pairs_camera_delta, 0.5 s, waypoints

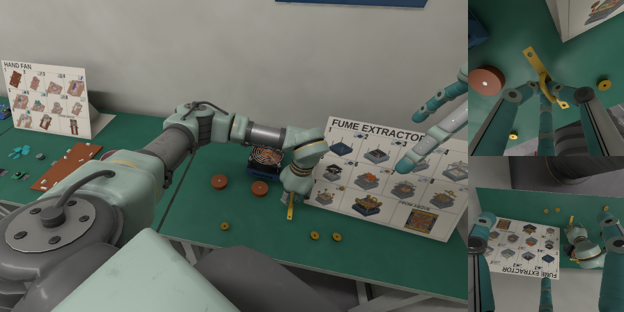R 305 -10 303, 0 69 72, -79 -45 43, 142, tips 0 -82 147, 71 41 147, -71 41 147. L 179 138 676, 0 69 72, 96 20 -19, 0, tips 0 9 146, 6 -3 147, -6 -4 146. Base. Head 38 46. Camera 646, 0 -69 -72

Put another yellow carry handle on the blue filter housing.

R: position x=+0 y=+0 z=+0 | L: position x=-33 y=-97 z=-9 rotation rx=-5.0 ry=-31.3 rz=-26.7 thumb thumb_x=+0 thumb_y=-11 thumb_z=-5 index index_x=-14 index_y=+8 index_z=-10 middle middle_x=+13 middle_y=+7 middle_z=-8 | base forward=+0 left=+0 turn_left=+0.0
